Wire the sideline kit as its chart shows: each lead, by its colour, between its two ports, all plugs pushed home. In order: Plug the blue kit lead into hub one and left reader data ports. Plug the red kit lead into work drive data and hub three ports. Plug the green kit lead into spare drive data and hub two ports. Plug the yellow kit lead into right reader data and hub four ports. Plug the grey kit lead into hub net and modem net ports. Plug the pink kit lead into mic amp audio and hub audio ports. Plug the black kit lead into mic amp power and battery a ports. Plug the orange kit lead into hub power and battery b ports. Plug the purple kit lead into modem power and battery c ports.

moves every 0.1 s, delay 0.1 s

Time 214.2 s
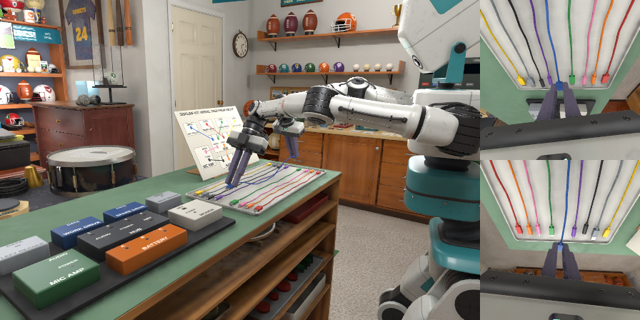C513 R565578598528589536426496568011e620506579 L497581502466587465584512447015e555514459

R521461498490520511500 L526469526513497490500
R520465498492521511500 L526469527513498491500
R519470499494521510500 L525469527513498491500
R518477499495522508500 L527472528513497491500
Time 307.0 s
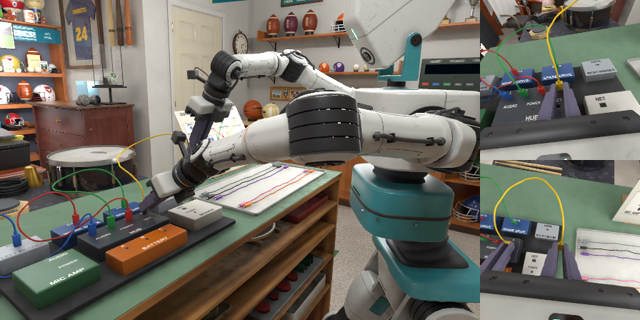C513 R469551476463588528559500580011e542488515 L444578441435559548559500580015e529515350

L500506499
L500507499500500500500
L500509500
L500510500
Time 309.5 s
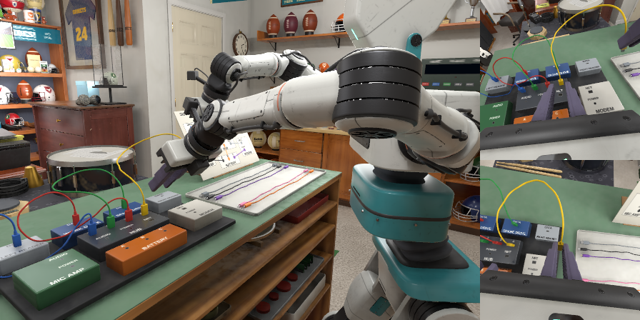C513 R466552476459586530559500580011e542489513 L456559431443565549566501575026e541504339

R458524500513500518500 L529488473487517488500
R466531502512499516500 L530488473486518489500
R477536502510499513500e488536486 L529488472485518489500
R486536503507499510500e488537495 L529488472484517490500
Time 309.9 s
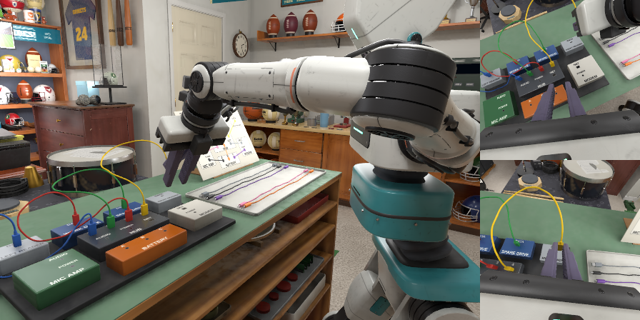C513 R449565476440566545559500580011e537502500 L470553418470584545584501554026e545502335

R492533503505500507500e492533499 L529488472483517491500
R497519501 L529488471482517493500
R500507500 L529488471482517494500
R500500501500500501500 L529488471482517495500e503482507
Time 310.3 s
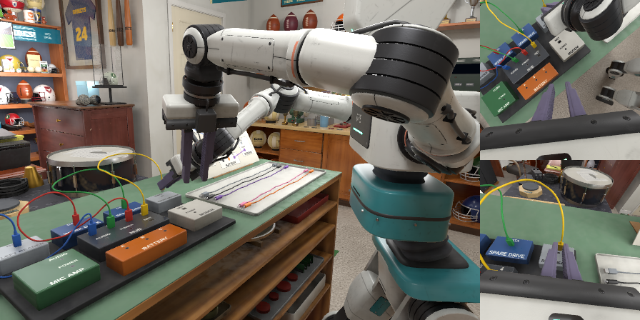C513 R446576477435558548559500580011e534511499 L481549407488594531594501535026e545498337

L528488472482517496500e505480507
L525489475483515497500e505485505
L521491478486513498500e504490503
L512495486491508498500
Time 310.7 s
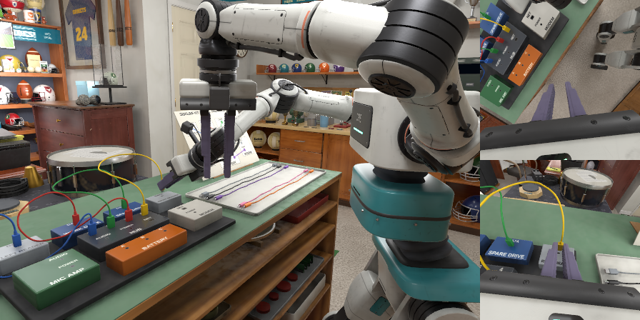C513 R446576477434558548559500580011e534511500 L493544396498600508599501511026e547492339

hold
hold
hold
L501500500
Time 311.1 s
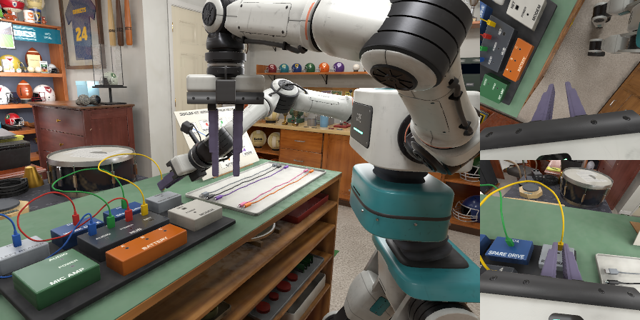C513 R446576477434558548559500580011e534511500 L497542392500600500600500504026e548490339

R501501499
R500503499500500499500 L500500500
R500505499
R500506499
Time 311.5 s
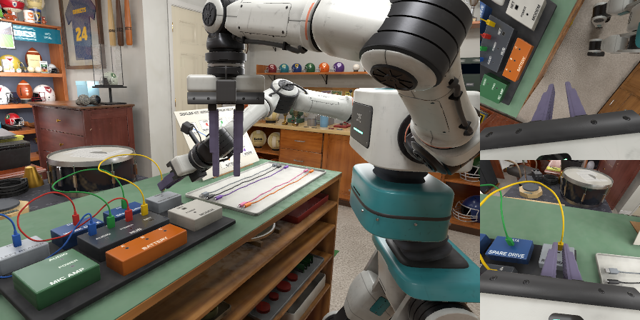C513 R446576477435558549559500580011e534511499 L497542392500600500600500504026e548490339

R500506500
R500506500e499506501
R500505500e498509503
R501506500e498509503
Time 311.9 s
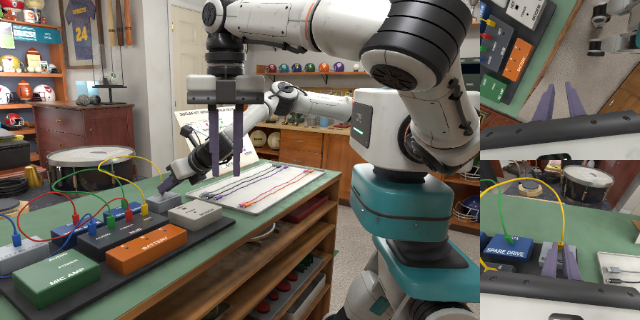C513 R446579476435558549560500580011e534514499 L497542392500600500600500504026e548490339

R501507500e499507503
R500509500
R500511500
R501512500
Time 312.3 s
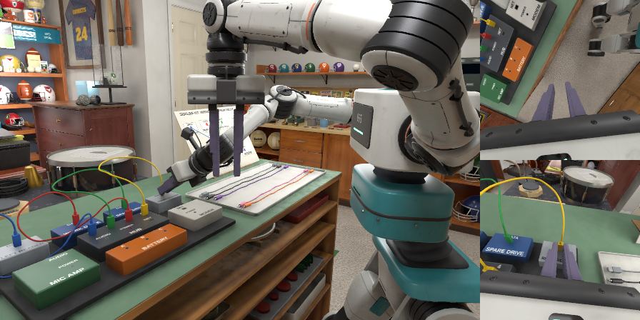C513 R446579476434557549559500580011e534516500 L497542392500600500600500504026e548490339

R501512500
hold
hold
R501505500 L495501502499500500494
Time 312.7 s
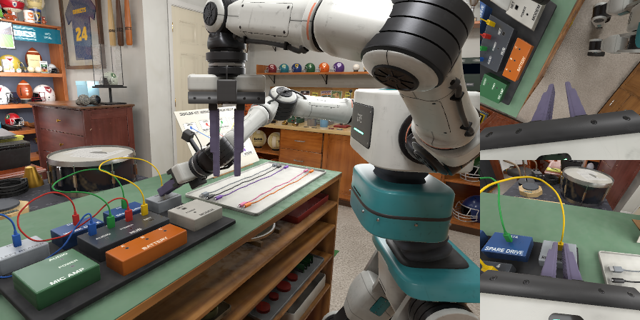C513 R446580476433556549560500580011e533516499 L497542392500600500600500504026e548490339

R501501500499500497514 L492501505498500500500
R501500500499500498513 L491500506497500500500
R502499500 L491500506497500500500
R507492496 L490500506496501501500
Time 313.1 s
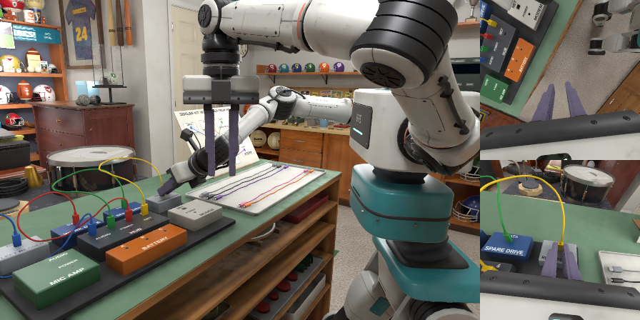C513 R446580476434558549559500580011e533516500 L494542394500600497600500504020e545489342

R513482491 L490500506496501501500
R520466486 L492499506497500500500
R520458487500499499500 L492499506497500500500
R513462498498495496500 L489500507496500501500
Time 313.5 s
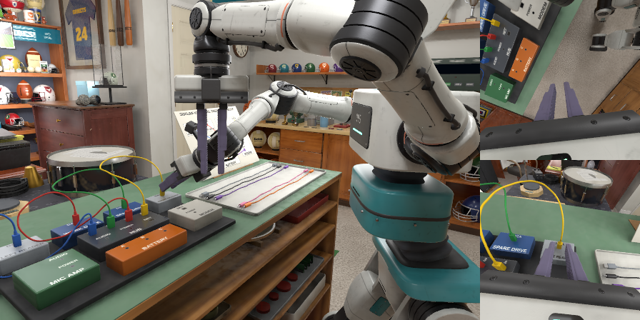C513 R452570472434558548559500581024e535507501 L490542396500600491600500504020e540487350

R508465509496490493500 L488501507496500501500
R506471520494484490500 L490500507497501501500
R504480526493480487494 L490500506497501500500
R502484530494479485500 L489500507496500500500
